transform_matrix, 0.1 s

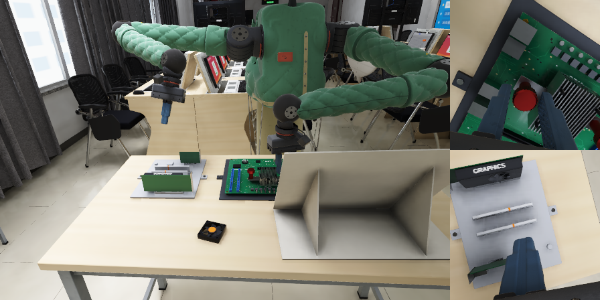R 516 -551 1010, 32 -23 -92, -14 -97 19, 0. L 654 -144 866, 0 0 -100, 21 -98 0, 31. Base. Camera 1452 -335 1325, -90 -1 -43, 2 100 -5
right matrix: 0.936 -0.135 0.324 0.516 -0.061 -0.972 -0.228 -0.551 0.346 0.194 -0.918 1.010; gripper: 0.000
left matrix: 0.979 0.206 0.001 0.654 0.206 -0.979 0.003 -0.144 0.002 -0.003 -1.000 0.866; gripper: 0.031
base: 0.000 0.000 0.000

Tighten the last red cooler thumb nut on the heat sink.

right matrix: 0.936 -0.135 0.324 0.516 -0.061 -0.972 -0.229 -0.551 0.346 0.194 -0.918 1.010
left matrix: 0.773 0.635 -0.002 0.654 0.635 -0.773 0.004 -0.145 0.002 -0.004 -1.000 0.866; gripper: 0.032
